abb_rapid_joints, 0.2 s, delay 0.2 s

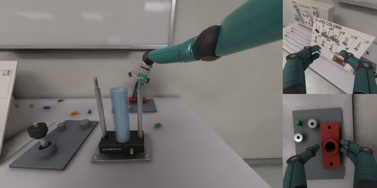R joints 68 54 -48 42 91 -71 35, 632 -402 828, 21 26 -94, 77 -64 0, 54, tips 0 -36 146, 12 35 146, -12 35 147. L joints 51 74 -19 118 53 -65 131, 586 288 1102, 83 -16 -53, -19 -98 0, 54, tips 0 36 145, 12 -35 146, -12 -35 147. Torso joints 469. Base. Head -41 21. Camera 178 -61 1058, 71 -61 -36, -65 -76 0
T_ROB_R: MoveAbsJ [68.2,53.6,-48.3,41.8,91.1,-71.4,35.3], vmax, fine, tool0;
T_ROB_R: g_MoveTo 53.7;
T_ROB_R: Set_thumb [0.0,-35.9,145.6];
T_ROB_R: Set_index [11.5,34.9,146.5];
T_ROB_R: Set_middle [-11.5,34.9,146.6];
T_ROB_L: MoveAbsJ [51.2,73.7,-19.3,117.8,53.0,-65.0,131.2], vmax, fine, tool0;
T_ROB_L: g_MoveTo 54.3;
T_ROB_L: Set_thumb [0.0,36.3,145.5];
T_ROB_L: Set_index [11.5,-34.9,146.1];
T_ROB_L: Set_middle [-11.5,-35.2,146.5];
Set_torso [468.8];
Set_base [0.0,0.0,0.0];
Set_head [-40.7,20.9];

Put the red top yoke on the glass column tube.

T_ROB_R: MoveAbsJ [68.2,53.6,-48.4,41.8,91.0,-71.4,35.4], vmax, fine, tool0;
T_ROB_R: g_MoveTo 43.9;
T_ROB_R: Set_thumb [0.0,-30.9,145.6];
T_ROB_R: Set_index [11.5,29.9,146.4];
T_ROB_R: Set_middle [-11.5,29.9,146.6];
T_ROB_L: g_MoveTo 54.6;
T_ROB_L: Set_thumb [0.0,35.8,145.5];
T_ROB_L: Set_index [11.5,-34.8,146.2];
Set_head [-40.6,20.9];
